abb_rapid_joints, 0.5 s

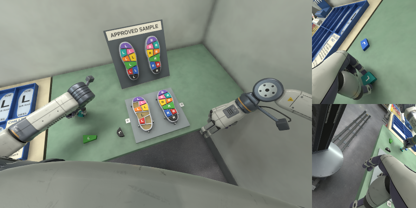R joints 66 63 -84 116 -70 68 104, 365 -188 107, 0 1 -100, -49 87 1, 86, tips 15 -4 124, 24 98 126, 6 98 126, -10 40 66, -22 39 60. L joints 3 55 -23 114 19 -110 120, 384 443 16, -1 0 -100, 4 -100 0, 12, tips 15 -27 125, 15 -66 126, 6 -43 74, -10 -40 66, -21 -39 60. Torso joints 727. Base. Head 10 57. Camera 119 12 625, 53 9 -84, 17 -99 0
T_ROB_R: MoveAbsJ [65.9,62.5,-84.4,115.9,-70.4,67.5,104.5], vmax, fine, tool0;
T_ROB_R: g_MoveTo 86.4;
T_ROB_R: Set_thumb [15.5,-3.7,124.3];
T_ROB_R: Set_index [23.6,97.6,125.6];
T_ROB_R: Set_middle [6.3,97.8,125.5];
T_ROB_R: Set_ring [-10.0,40.5,65.8];
T_ROB_R: Set_little [-21.6,38.7,59.8];
T_ROB_L: MoveAbsJ [2.9,55.1,-23.1,114.5,19.5,-110.0,119.9], vmax, fine, tool0;
T_ROB_L: g_MoveTo 12.4;
T_ROB_L: Set_thumb [14.6,-27.4,124.9];
T_ROB_L: Set_index [14.8,-66.3,126.2];
T_ROB_L: Set_middle [6.0,-43.2,73.9];
T_ROB_L: Set_ring [-9.9,-40.3,65.7];
T_ROB_L: Set_little [-21.0,-38.8,59.6];
Set_torso [727.4];
Set_base [0.0,0.0,0.0];
Set_head [9.8,57.4];

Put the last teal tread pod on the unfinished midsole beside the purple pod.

T_ROB_R: g_MoveTo 86.6;
T_ROB_R: Set_thumb [15.5,-4.2,124.3];
T_ROB_R: Set_index [23.5,97.8,125.6];
T_ROB_R: Set_middle [6.3,98.5,125.4];
T_ROB_R: Set_ring [-10.0,40.5,65.9];
T_ROB_R: Set_little [-21.4,39.1,59.5];
T_ROB_L: MoveAbsJ [3.2,56.2,-21.9,116.5,20.8,-111.7,119.2], vmax, fine, tool0;
T_ROB_L: g_MoveTo 0.0;
T_ROB_L: Set_thumb [15.9,-38.7,121.0];
T_ROB_L: Set_index [16.8,-55.3,122.2];
T_ROB_L: Set_middle [6.1,-43.4,68.4];
T_ROB_L: Set_ring [-9.9,-40.3,60.1];
T_ROB_L: Set_little [-20.2,-39.4,54.9];
